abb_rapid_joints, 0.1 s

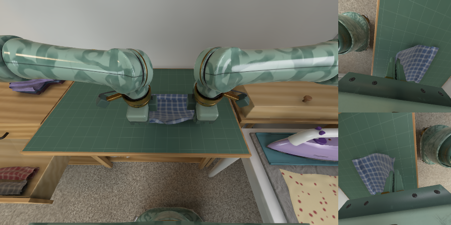R joints 107 32 -94 123 117 -104 34, 427 -93 940, 17 1 -99, -99 0 -17, 2. L joints 109 29 -96 122 117 -103 35, 424 79 937, 16 0 -99, 99 -1 16, 2. Torso joints 256. Base. Head 0 52. Camera 177 0 1284, 62 0 -78, 0 -100 0
T_ROB_R: MoveAbsJ [107.5,32.0,-94.4,123.4,116.8,-103.9,34.5], vmax, fine, tool0;
T_ROB_R: g_MoveTo 2.0;
T_ROB_L: MoveAbsJ [108.6,28.8,-95.9,122.1,117.1,-102.7,35.3], vmax, fine, tool0;
T_ROB_L: g_MoveTo 1.8;
Set_torso [256.2];
Set_base [0.0,0.0,0.0];
Set_head [0.1,51.6];

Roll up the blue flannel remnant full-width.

T_ROB_R: MoveAbsJ [109.0,32.0,-93.0,123.3,117.6,-105.6,35.0], vmax, fine, tool0;
T_ROB_R: g_MoveTo 1.1;
T_ROB_L: MoveAbsJ [110.7,28.8,-95.2,121.8,117.8,-103.5,35.3], vmax, fine, tool0;
T_ROB_L: g_MoveTo 0.4;
Set_base [0.2,-0.1,0.0];
Set_head [0.1,51.7];
